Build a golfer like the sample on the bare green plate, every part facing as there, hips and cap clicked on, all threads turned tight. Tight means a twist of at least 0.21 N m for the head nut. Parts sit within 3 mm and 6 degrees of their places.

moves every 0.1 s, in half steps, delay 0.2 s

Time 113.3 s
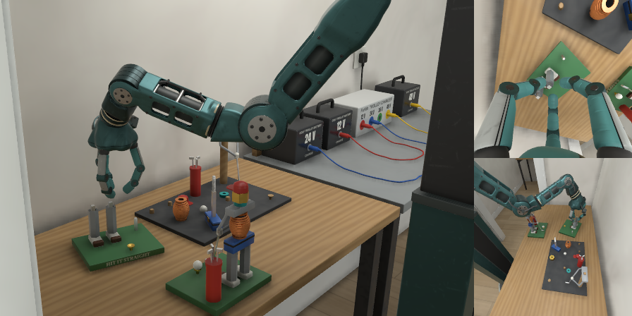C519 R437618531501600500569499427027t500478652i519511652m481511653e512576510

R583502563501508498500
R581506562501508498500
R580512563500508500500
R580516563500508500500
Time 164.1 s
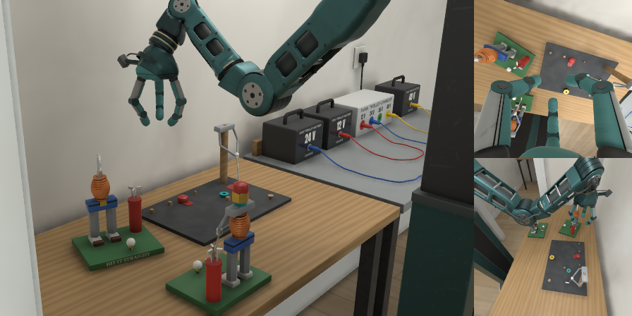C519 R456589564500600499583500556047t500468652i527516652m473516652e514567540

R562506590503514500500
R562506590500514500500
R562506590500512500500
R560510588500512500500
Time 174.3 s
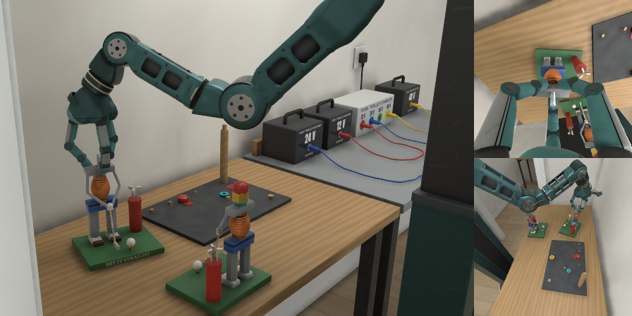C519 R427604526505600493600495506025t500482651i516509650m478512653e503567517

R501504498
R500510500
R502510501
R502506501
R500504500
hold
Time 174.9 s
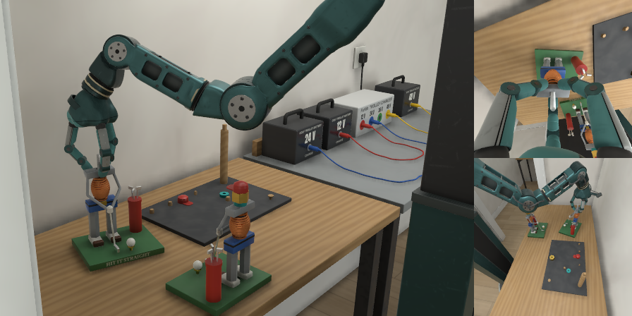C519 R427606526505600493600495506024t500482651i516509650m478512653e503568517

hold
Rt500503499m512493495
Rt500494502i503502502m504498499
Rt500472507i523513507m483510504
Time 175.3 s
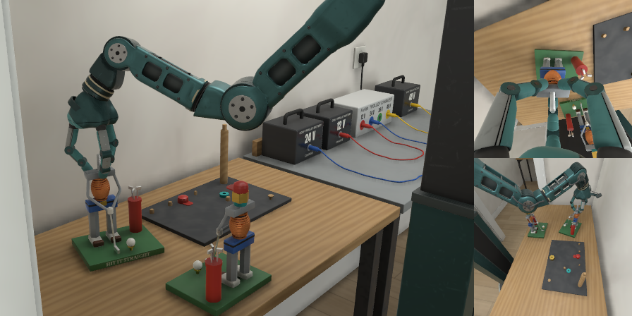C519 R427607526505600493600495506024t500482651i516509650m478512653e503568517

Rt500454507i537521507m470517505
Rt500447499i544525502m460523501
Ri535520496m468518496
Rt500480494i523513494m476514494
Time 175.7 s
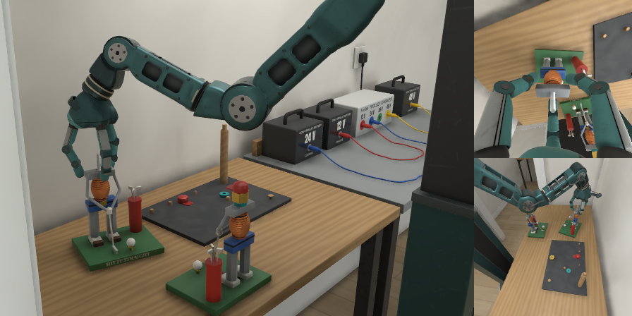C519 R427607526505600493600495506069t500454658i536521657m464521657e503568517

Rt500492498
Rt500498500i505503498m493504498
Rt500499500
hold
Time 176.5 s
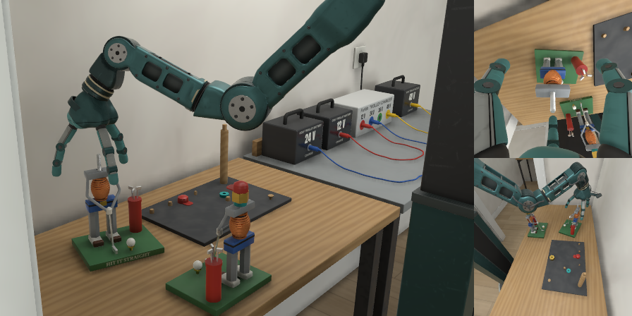C519 R427607526505600493600495506148t500416653i573542652m427542652e503568517

R502458501
R507462507500498500500
R517474517500494500500t500503500i497499500m503498500
R536484535500486500500t500509500i493496500m508496500
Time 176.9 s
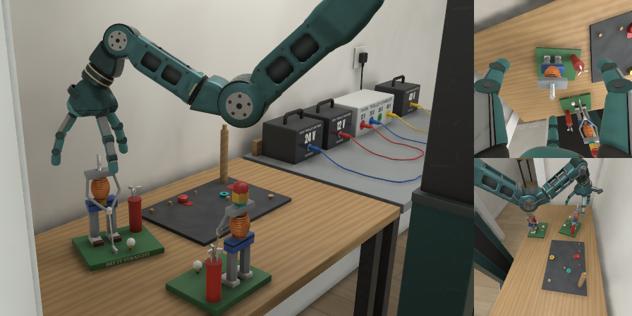C519 R427599526505600493600496506148t500416653i573542652m427542652e502566517

R555488551500480503500t500512500i490494500m510494500
R569492565500476503500t500510500i490494500m510494500
R578500574500472503500t500507500i490494500m510494500
R578504577500472503500t500505500i490494500m510494500
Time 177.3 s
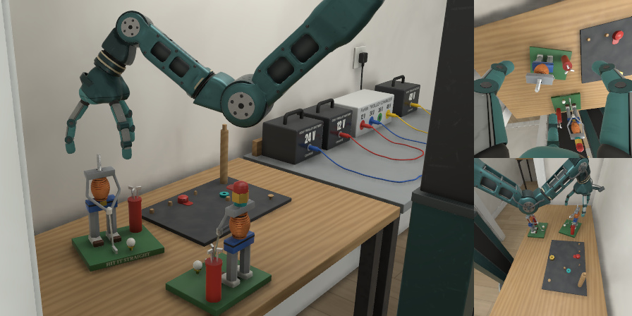C519 R434595533504600494599497515134t500425653i565538653m435538653e505568521

R578508577502472501500t500505500i490494500m510494500
R577514575502472501500t500506500i490494500m510494500
R577518575502472501500t500507500i490494500m510494500
R578522574502472501500t500508500i490494500m510494500
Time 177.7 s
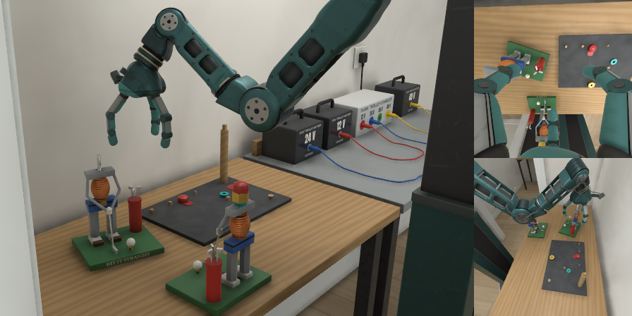C519 R451596549503600496594499535109t500433653i553531653m447530653e514573529

R578526574502472501500t500509500i490494497m510494497
R575534571504474505500t500509499i490494492m510494492
R573542570509478509500t500509500i490494488m510494488
R571550566510482510500t500509500i489494487m511494487
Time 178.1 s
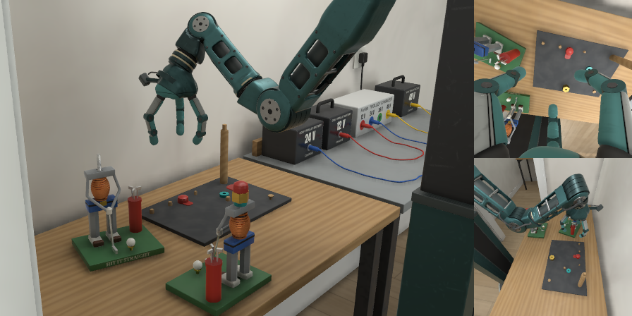C519 R467600565502600497585500553083t500443653i540523652m460523652e523575536

R567556561511484508500t500512494i490494492m510494492
R559564556509482504500t500512489i493496496m505497496
R549572549507480497500t500511486i498499499
R534568536499480492500t500511490i498499500m503499500
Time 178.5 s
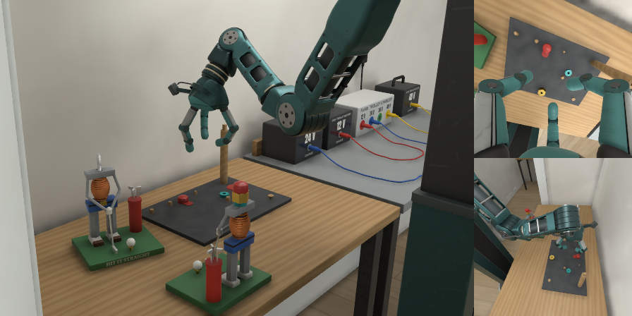C519 R482610579495600504576502565053t500456651i526515638m474515638e534578538

R522558525492484490500t500509495i498499500m502499500
R511548515493490493500t500505500i496498498m503498498
R507544507496494495500t500506499i486492491m514492491
R505536503t500497499i501500500m500500501
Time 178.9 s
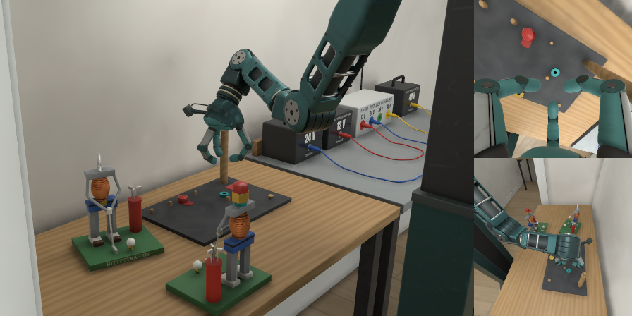C519 R490624587498600502566500575038t500471637i523513637m477513637e536577542

R503532502t500502498i503502502m498501502
R502524501500500500500t500501500i507504504m493504504
R500514500t500502500
hold
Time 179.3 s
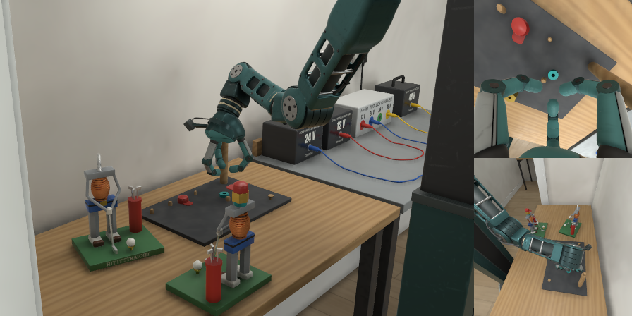C519 R492633588500600500564500577031t500473636i519511635m481511635e535576544

R500502500
hold
hold
hold
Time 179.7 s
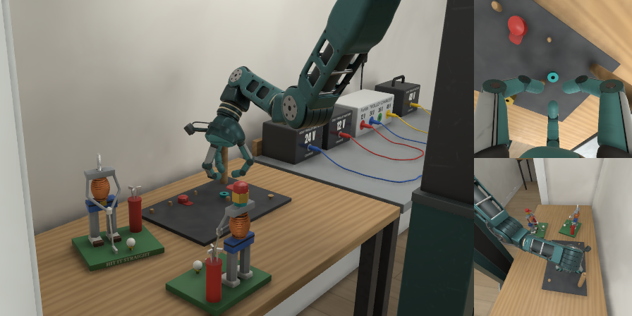C519 R492635588500600500564500577034t500475636i522513636m478513636e535576544

hold
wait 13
R498512499
R498526499499498502500
R500542500
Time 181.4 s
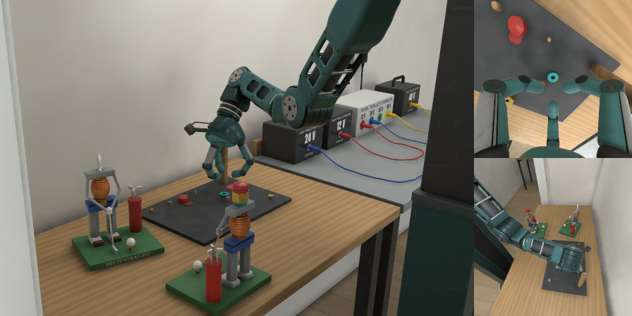C519 R492635588500600500564500577034t500475636i522513636m478513636e535576544

R499550502
R500546500
R500536500t500504500i498499500m502499500
R500524500t500506500i496498500m504498500
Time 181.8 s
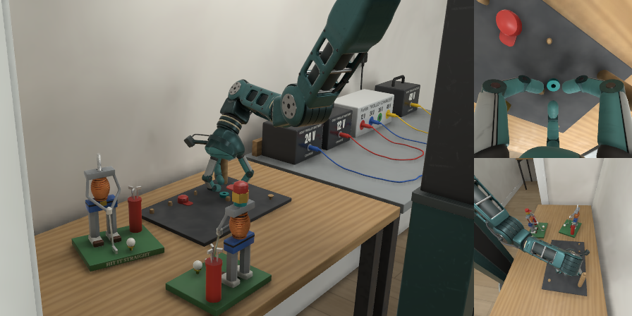C519 R491644588500600499564501577034t500475636i522513636m478513636e535575545

R500514500m504498500
R500506500t500504500i496498500m504498500
R500502500i496498500m504498500
Rt500503500i496498500m504498500
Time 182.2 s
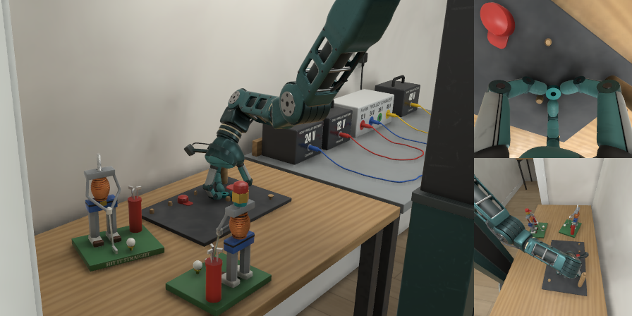C519 R491649588500600500564501577025t500480636i519511636m481511636e534574546

Rt500499499i499499499m501499499
Rt500501498i497498497m503498497
Rt500503497i494497495m506497495
Rm506497496
R500498500i495497497
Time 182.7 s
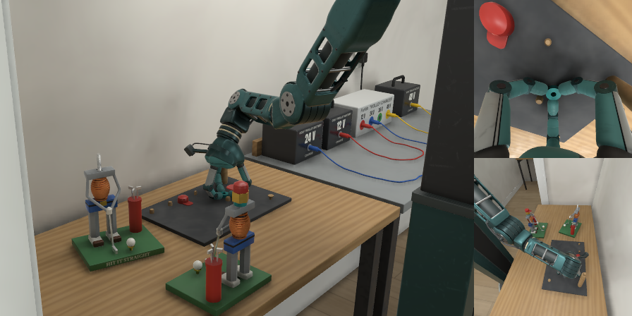C519 R491649588499600500564501577020t500482636i516509636m484509636e534574546

R500490500m505497498
R500482500
R500476500
R500478500m505497497
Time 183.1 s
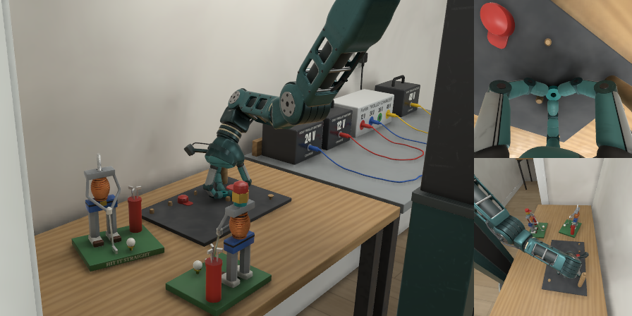C519 R491648588499600500564501577019t500483635i515509635m485509635e534574546

R501486498
hold
hold
hold
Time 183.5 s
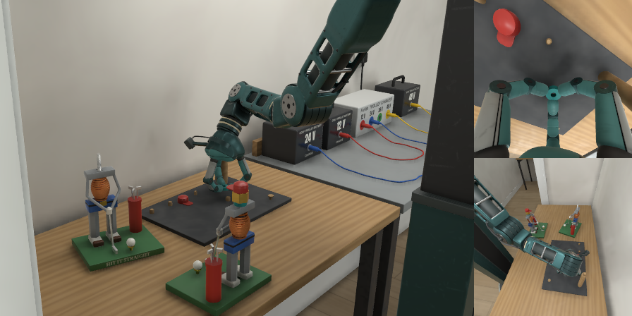C519 R491644588499600500564501577019t500483635i515509635m485509635e535575545

hold
R499486502
R499470502t500502499
R497448498
R496434492
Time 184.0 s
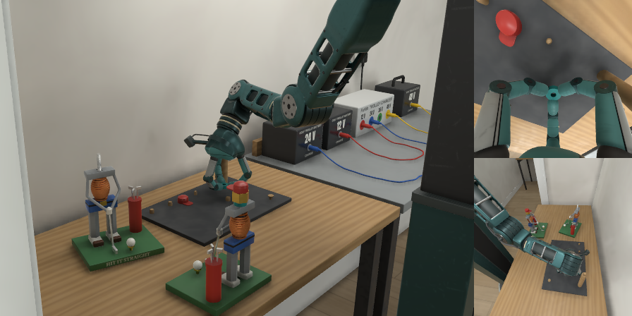C519 R491642588499600500564501577019t500483635i515509635m485509635e535575545

R491432489502500501500
R488438486503502502500
R484440481508504506500i496497498
R478436475514508512500i496497498
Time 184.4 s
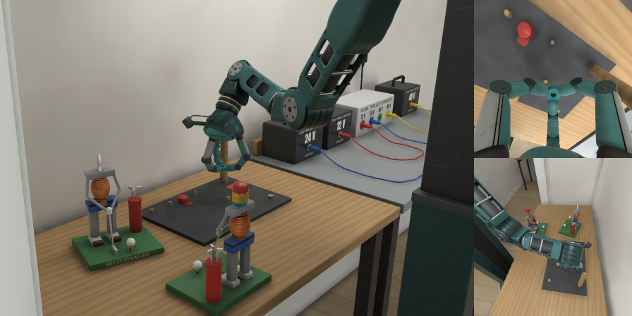C519 R490629587499600501564500577019t500482635i515509635m485509635e535576543

R469430464513510516500i496497497
R459424454509508516500i495496497
R449426447502504514500i496496497
R442434440498502510500i496496497
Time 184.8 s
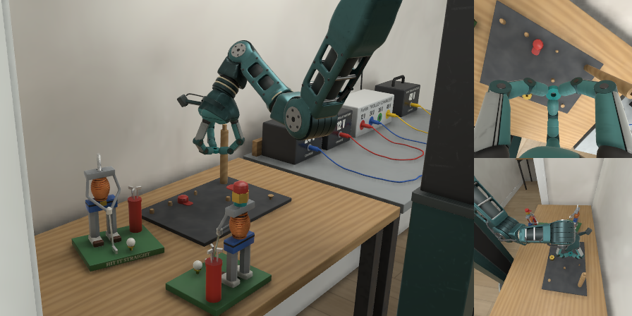C519 R484614581490599510568500573019t500482635i516509635m485509635e537580537

R437442437495498507500i496496497
R434450434495494504500i496496497
R430456432496490499500i496496497
R428462428495488497500i496496497m505496496
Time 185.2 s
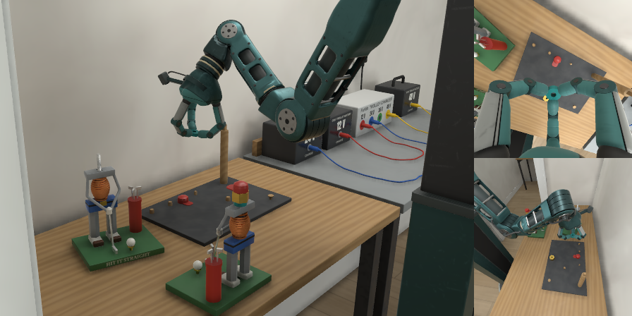C519 R472601568484598509568505573019t500482635i516509635m485509635e532579534

R427468427495488494500i496496497m505496496
R427474427496486492500i496496497m505496496
R428480428495484489500i496496498m505496497
R433484431495484487500i496496498m505496497
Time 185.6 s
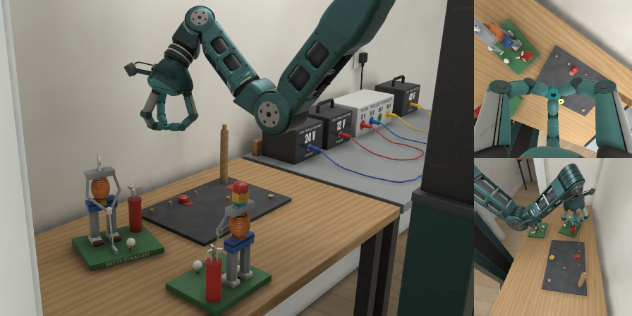C519 R456593553486599505562505578019t500482635i516509635m485509635e521575532

R441488442494486484500i496496497m505496496
R448492449496488485500i496496497m505496496
R451496451497492491500i496496497m505496496
R449500450500494497500i496496497m504496496
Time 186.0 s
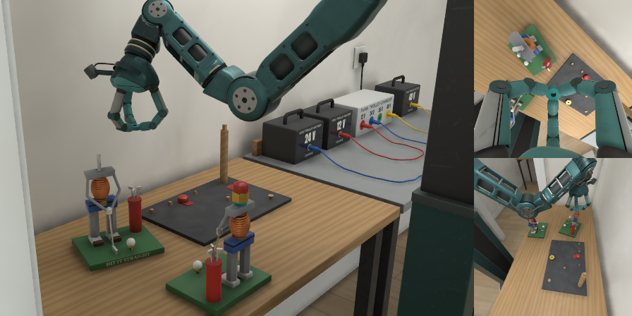C519 R443590539497600500553501585019t500482635i516509635m485509635e507567529

R451504451500496500500i496496497
R456506452499496502500i496496497
R466510464i496496497m505496497
R479514478499498502500i496496497m505496497
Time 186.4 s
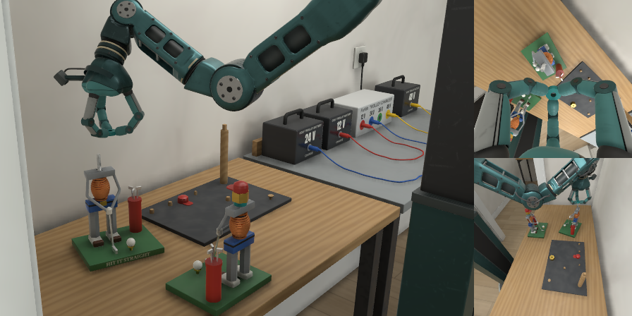C519 R433590528501600499550500587019t500482635i515509635m485509635e498561525

R490512490i496496497m505496497
R497510498i496496497m505496497
Ri496496497m504496497
Ri496496497m504496496
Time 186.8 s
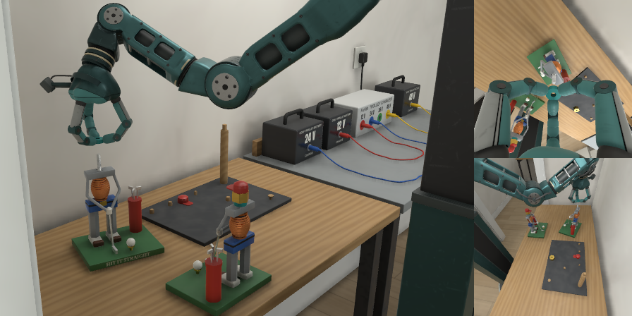C519 R428593524500600499549501587019t500482635i515509635m485509635e496559522

Ri496496497m504496496
R500500500i496495497m504496497
Ri496495497m504496497
Ri496495497m504496497
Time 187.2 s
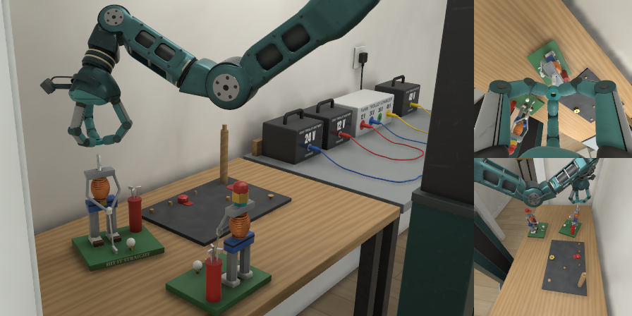C519 R428593524500600499549501587019t500482635i515509635m485509635e496559522

Ri496495497m504496497
Ri496495497m504496497
Ri496495497m504496497
Ri496495497m504496497
Ri496495497m504496497
R500508500502500501500i496495497m504496497
R500516500i496495497m504496497
R500522500502500501500i496495497m504496497
R499524502i496495497m504496497
R499520502i496495497m504496497
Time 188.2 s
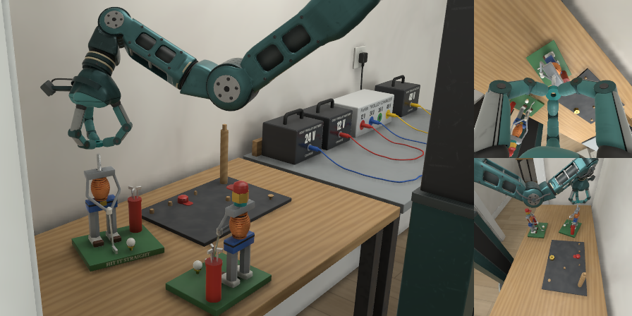C519 R428595524500600499549501587019t500482635i515509635m485509635e497560522

R500514500i496495497m504496497
R500510500i496495497m504496497
R500508500i496495497m504496497
Ri496495497m504496497
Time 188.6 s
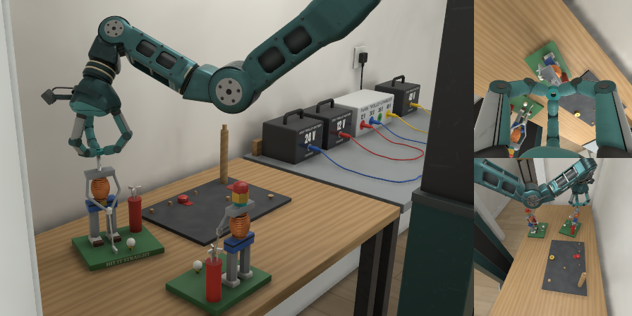C519 R428599524499600500549500587019t500482635i515509635m485509635e498561522

Ri496495497m504496497
Ri496495497m504496497
Ri496495497m504496497
Ri496495497m504496497
Ri496495497m504496497
Ri496495497m504496497
Ri496495497m504496497
R500502500i496495497m504496497
R500512500i496495497m504496498
R502524501i496495497m504496498
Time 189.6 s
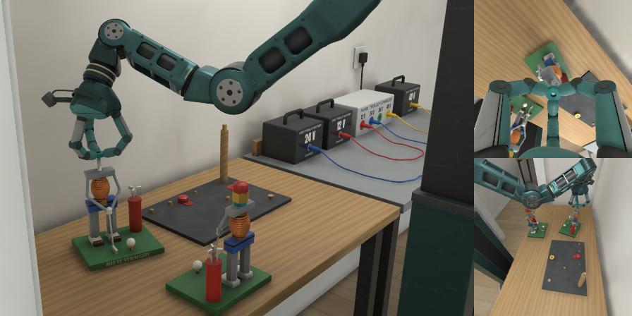C519 R428600524499600500549501587019t500482635i515509635m485509635e498562522

R502528501i496495497m504496497
R500528500i497496498m503497498
R500520500t500501500i499499499m501499499
R500512500t500499500i501500500m499500500
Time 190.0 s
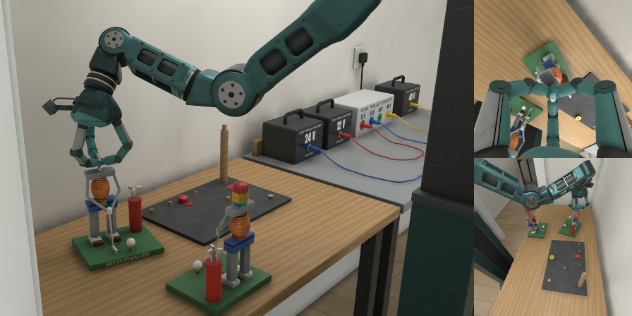C519 R428605524499600500549500587019t500482635i515509635m485509635e499563521

R500506500t500498500m499501500
Rt500498500i501501500m498501500
Rt500497500i502501500m498501500
Ri502501500
